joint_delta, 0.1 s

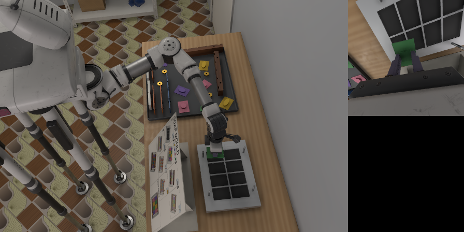R joints -20 101 103 102 82 75 -66, 684 -249 113, 1 0 -100, -25 -97 0, 27. Torso joints 684. Base. Camera 445 -861 1336, 7 56 -82, 97 -23 -7

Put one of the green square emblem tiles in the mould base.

R574491500444494504446492
